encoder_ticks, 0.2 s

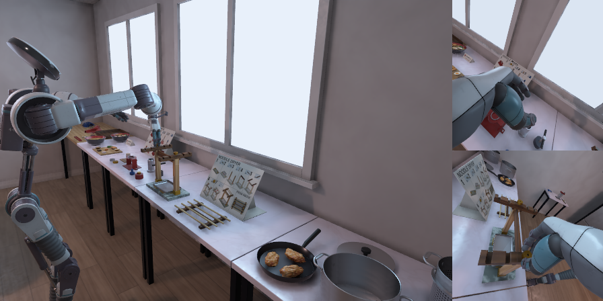R joints 114 1 -114 68 -72 110 -2, 697 59 1108, 1 0 -100, -44 -90 -1, 17, tips 21 39 153, 34 76 155, 8 76 155. L joints 72 97 -65 129 40 -36 126, 616 432 1230, 58 -57 -58, -70 -71 0, 47, tips 21 -24 153, 30 -91 155, 6 -91 154. Torso joints 548. Base. Camera -161 -1717 1577, 62 74 -26, 77 -63 3
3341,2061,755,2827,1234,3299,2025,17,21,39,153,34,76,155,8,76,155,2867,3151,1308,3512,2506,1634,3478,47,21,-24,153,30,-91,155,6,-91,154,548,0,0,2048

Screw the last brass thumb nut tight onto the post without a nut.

3302,2066,787,2722,1378,3319,2292,2,23,55,149,32,68,152,8,68,151,2867,3151,1307,3513,2506,1634,3479,46,21,-24,153,30,-91,155,6,-91,154,548,0,0,2048
